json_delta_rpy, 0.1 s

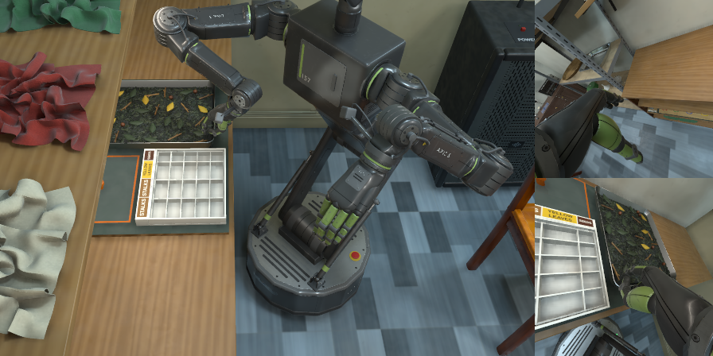R 303 -178 75, -1 13 -99, 16 -98 -13, 0, tips 32 78 95, 29 110 121, 6 40 64, -9 38 58, -22 38 54. L 463 376 384, 0 0 -100, -100 0 0, 96, tips 15 12 123, 21 -106 124, 4 -106 125, -13 -107 122, -28 -104 102. Base. Camera 1019 697 1231, -47 -44 -77, -72 69 5

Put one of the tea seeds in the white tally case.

{"right": {"position": {"x": 4.5, "y": -0.1, "z": -4.8}}}
